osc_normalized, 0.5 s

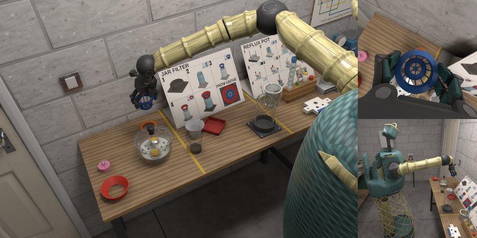R 964 -22 241, 40 -3 -92, -8 -100 -1, 84. Base. Camera -19 521 1043, 61 -45 -65, -66 -75 -10

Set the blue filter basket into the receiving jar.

[-0.485, -0.592, 0.011, 0.000, -0.006, -0.113, -0.32, 0.000, 0.000, 0.000]
